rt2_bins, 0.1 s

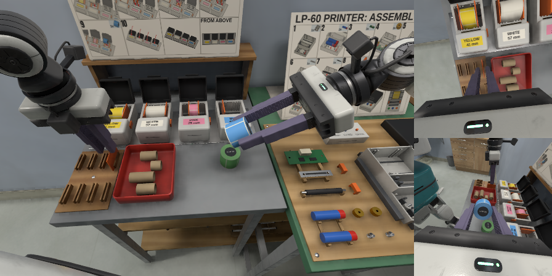R 417 1 151, -24 83 -50, 96 28 0, 50. L 376 316 69, 15 4 -99, 27 -96 0, 16. Base. Head 12 49. Camera 146 17 427, 65 14 -75, 21 -98 0

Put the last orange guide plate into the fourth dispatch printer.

0 128 128 128 128 128 128 174 128 128 124 128 128 128 222 128 128 128 128 128
